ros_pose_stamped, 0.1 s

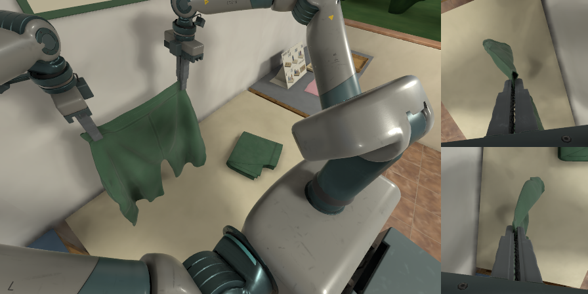R 632 -56 554, 8 10 -99, -97 -20 -10, 3. L 556 266 553, 10 -6 -99, 99 -2 10, 3. Base. Camera 58 263 955, 48 -45 -75, -64 -77 5
right_pose: {position: {x: 0.6317, y: -0.0562, z: 0.5535}, orientation: {x: -0.775, y: 0.629, z: 0.001, w: 0.065}}
right_gripper: {position: 0.0032}
left_pose: {position: {x: 0.5558, y: 0.2662, z: 0.5530}, orientation: {x: 0.715, y: 0.697, z: 0.015, w: 0.055}}
left_gripper: {position: 0.0032}
base: {forward: 0.0000, left: 0.0000, turn_left: 0.000}

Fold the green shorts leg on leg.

right_pose: {position: {x: 0.6818, y: -0.0385, z: 0.5393}, orientation: {x: -0.779, y: 0.619, z: -0.027, w: 0.095}}
right_gripper: {position: 0.0000}
left_pose: {position: {x: 0.5984, y: 0.2822, z: 0.5387}, orientation: {x: 0.699, y: 0.709, z: 0.050, w: 0.074}}
left_gripper: {position: 0.0000}
base: {forward: -0.0001, left: -0.0001, turn_left: 0.000}
